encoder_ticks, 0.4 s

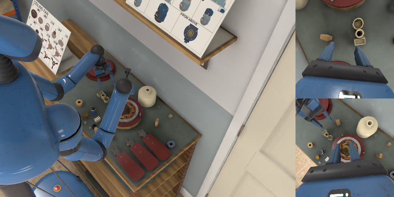R joints -21 20 114 16 -103 159, 547 30 1012, 36 42 -83, 76 -65 0, 29. L joints 9 25 84 17 -109 64, 580 236 869, 3 -27 -96, -92 36 -13, 65. Torso joints 666. Base. Camera -131 -797 2284, 45 44 -78, 75 -66 6
1805,2280,3341,2225,876,3861,29,2154,2332,3000,2239,813,2774,65,666,0,0,2048

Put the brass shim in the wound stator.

1806,2267,3336,2225,894,3855,21,2154,2332,3001,2239,813,2774,65,666,0,0,2048
